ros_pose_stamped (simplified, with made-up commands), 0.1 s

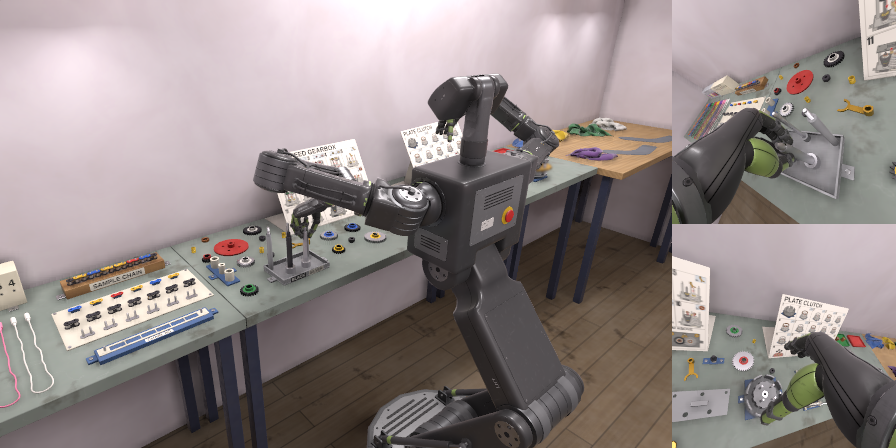R 457 -432 323, 9 15 -98, 86 -51 0, 96, tips 15 -12 123, 21 106 124, 4 106 125, -13 107 122, -28 104 102. L 437 228 122, 5 5 -100, -76 -64 -7, 9, tips 15 -36 124, 24 -61 125, 7 -59 125, -10 -43 56, -22 -42 51. Base. Camera -664 983 769, 71 -57 -42, -62 -78 -1
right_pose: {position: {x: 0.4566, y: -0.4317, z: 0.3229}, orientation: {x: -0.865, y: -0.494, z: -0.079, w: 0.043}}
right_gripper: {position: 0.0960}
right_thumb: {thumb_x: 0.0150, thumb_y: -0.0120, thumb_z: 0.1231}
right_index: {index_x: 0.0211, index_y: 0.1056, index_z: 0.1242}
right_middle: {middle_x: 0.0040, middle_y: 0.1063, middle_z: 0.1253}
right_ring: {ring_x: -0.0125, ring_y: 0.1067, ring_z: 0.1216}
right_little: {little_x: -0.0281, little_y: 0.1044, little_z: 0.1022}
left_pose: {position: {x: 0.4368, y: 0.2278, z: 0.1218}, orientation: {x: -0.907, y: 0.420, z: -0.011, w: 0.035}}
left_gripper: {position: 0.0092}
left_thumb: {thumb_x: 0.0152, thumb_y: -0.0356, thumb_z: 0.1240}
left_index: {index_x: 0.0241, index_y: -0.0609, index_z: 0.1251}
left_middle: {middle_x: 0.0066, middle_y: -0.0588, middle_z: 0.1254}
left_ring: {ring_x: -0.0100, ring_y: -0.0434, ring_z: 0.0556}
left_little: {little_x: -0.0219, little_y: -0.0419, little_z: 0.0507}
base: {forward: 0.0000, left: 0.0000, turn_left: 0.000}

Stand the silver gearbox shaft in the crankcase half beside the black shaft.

right_pose: {position: {x: 0.4566, y: -0.4315, z: 0.3230}, orientation: {x: -0.865, y: -0.494, z: -0.079, w: 0.043}}
left_pose: {position: {x: 0.4366, y: 0.2279, z: 0.1202}, orientation: {x: -0.907, y: 0.420, z: -0.010, w: 0.034}}
left_gripper: {position: 0.0148}
left_thumb: {thumb_x: 0.0152, thumb_y: -0.0316, thumb_z: 0.1240}
left_index: {index_x: 0.0241, index_y: -0.0649, index_z: 0.1251}
left_middle: {middle_x: 0.0066, middle_y: -0.0628, middle_z: 0.1255}
left_ring: {ring_x: -0.0102, ring_y: -0.0436, ring_z: 0.0554}
left_little: {little_x: -0.0214, little_y: -0.0414, little_z: 0.0506}
